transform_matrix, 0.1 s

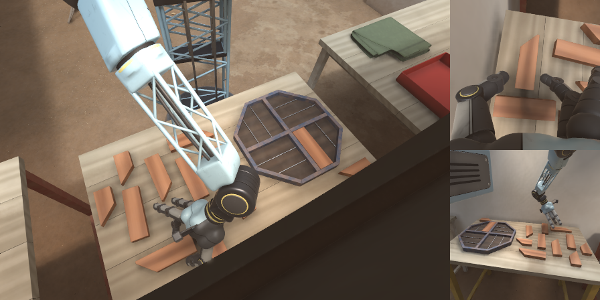R 878 -191 894, 16 -56 -82, -95 -32 3, 64, tips 0 -45 176, 30 125 157, 0 42 178, -30 125 157. Base. Camera 983 -105 1586, -47 12 -88, 22 97 1
matrix: 0.278 -0.947 0.159 0.878 -0.768 -0.318 -0.556 -0.191 0.577 0.033 -0.816 0.894; gripper: 0.064; thumb: 0.000 -0.045 0.176; index: 0.030 0.125 0.157; middle: 0.000 0.042 0.178; ring: -0.030 0.125 0.157
base: 0.000 0.000 0.000

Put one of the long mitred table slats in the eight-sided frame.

matrix: 0.228 -0.965 0.133 0.887 -0.782 -0.263 -0.565 -0.212 0.580 0.025 -0.815 0.886; index: 0.030 0.124 0.157; middle: 0.000 0.043 0.178
